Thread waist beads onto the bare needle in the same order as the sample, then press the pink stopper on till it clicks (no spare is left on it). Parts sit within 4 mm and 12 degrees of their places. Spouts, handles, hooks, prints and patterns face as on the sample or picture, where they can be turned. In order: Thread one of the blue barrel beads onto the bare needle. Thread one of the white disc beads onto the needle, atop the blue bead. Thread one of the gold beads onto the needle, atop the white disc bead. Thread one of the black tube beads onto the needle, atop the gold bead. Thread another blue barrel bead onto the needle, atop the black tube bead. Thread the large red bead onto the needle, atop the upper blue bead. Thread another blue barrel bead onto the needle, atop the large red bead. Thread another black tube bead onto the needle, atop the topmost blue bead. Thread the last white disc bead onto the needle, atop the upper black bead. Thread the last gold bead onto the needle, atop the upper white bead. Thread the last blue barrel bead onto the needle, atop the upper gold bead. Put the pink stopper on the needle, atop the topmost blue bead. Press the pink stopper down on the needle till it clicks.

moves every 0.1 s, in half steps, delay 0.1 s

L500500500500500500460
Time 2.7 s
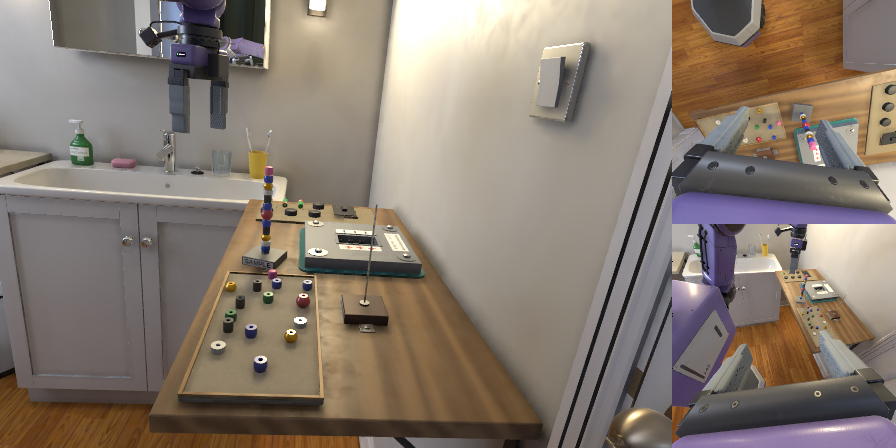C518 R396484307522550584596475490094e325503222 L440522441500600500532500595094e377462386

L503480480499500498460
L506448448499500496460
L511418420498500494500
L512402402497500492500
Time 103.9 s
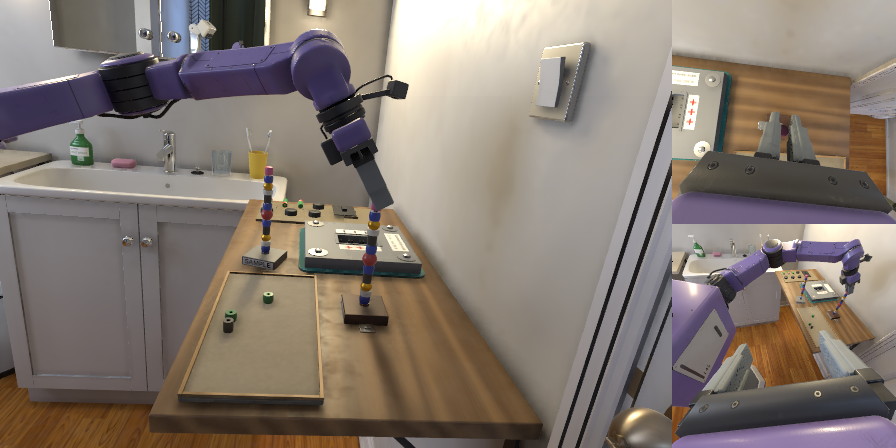C518 R396484306522550584596475490094e325503222 L519539408552585500500500400015e414505439

hold
hold
L490496500502500499538
L470492500
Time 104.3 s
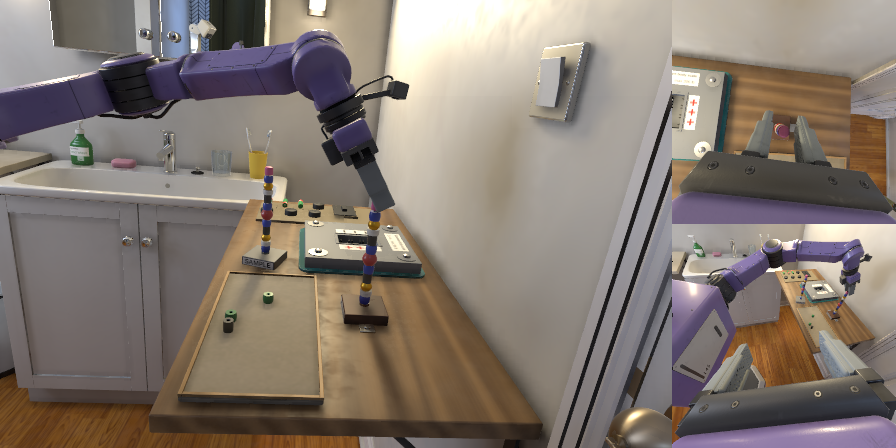C518 R396484307522550584596475490094e325503222 L519539409552586500500500400047e414505439

L444484502500500497500
L418474501500500493500
R498500501 L398466501500500490500
L388462500499500488500
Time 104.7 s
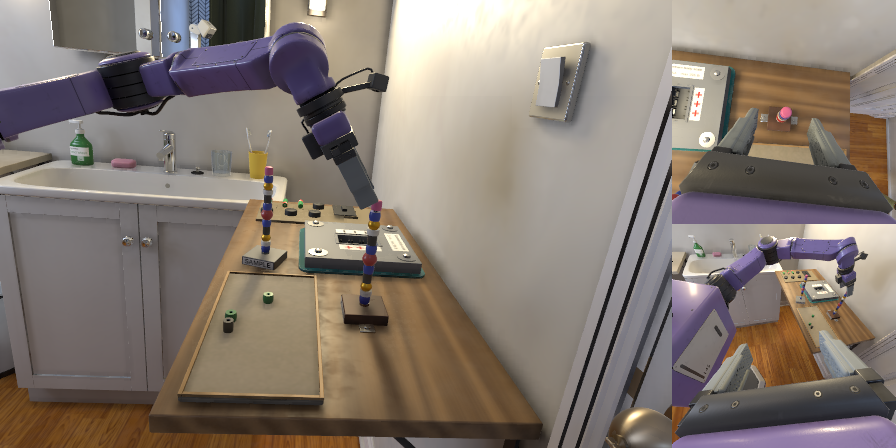C518 R396484307522550584596475490094e325503222 L511537409554584500500500400070e409505446

L386460500499500488500
L386458500499500488500
L400462499500500490500
L423470500
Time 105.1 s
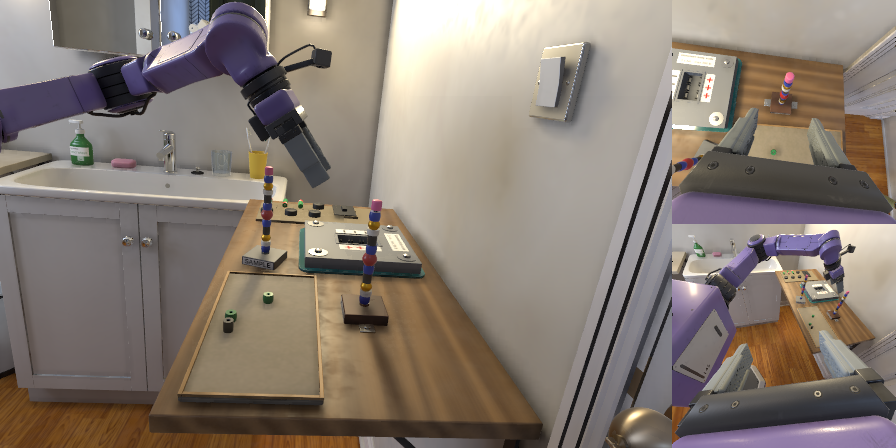C518 R396484307522550584596475490094e325503222 L491529409561579500500500400070e396508461

L450482500
L474490499
hold
hold
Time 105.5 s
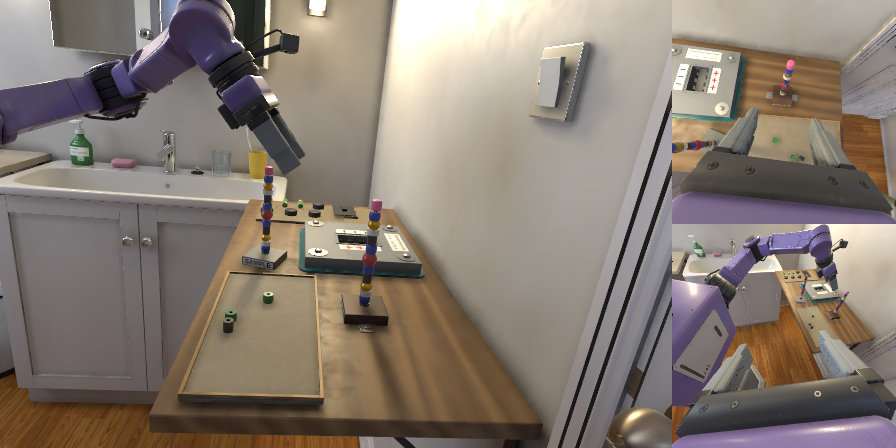C518 R396484307522550584596475490094e325503222 L485527409562579500500500400070e393509464

hold
hold
hold
hold
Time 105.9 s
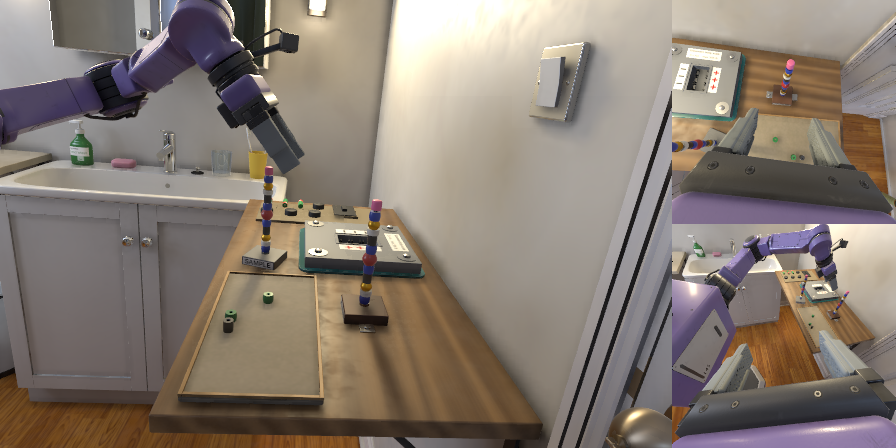C518 R396484307522550584596475490094e325503222 L484527408561579500500500400070e393509464

hold
hold
hold
hold
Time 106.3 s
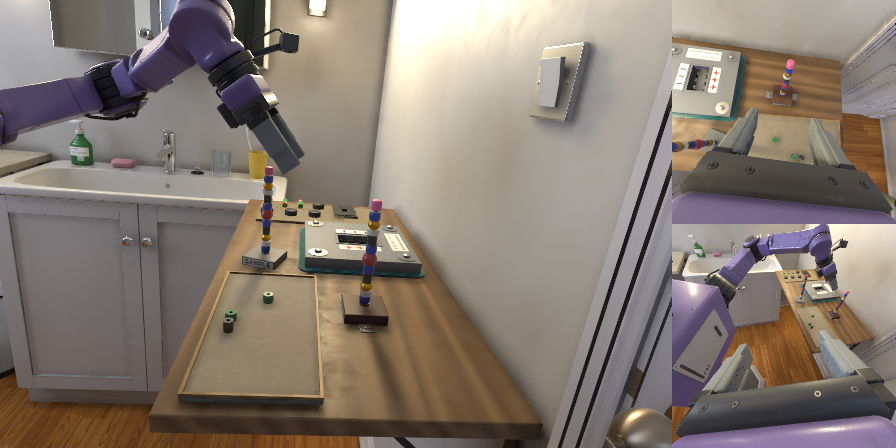C518 R396484307522550584596475490094e325503222 L484527408561579500500500400070e393509464

done
